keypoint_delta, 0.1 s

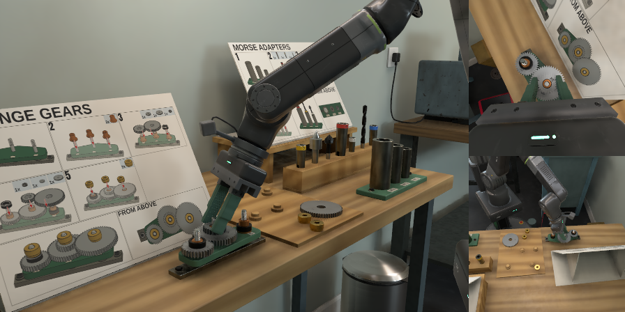R -34 312 797, -43 88 -19, -41 0 91, 36. Camera 365, 0 23 97, 100 0 0

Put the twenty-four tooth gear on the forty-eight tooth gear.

R500503500494500512505500488
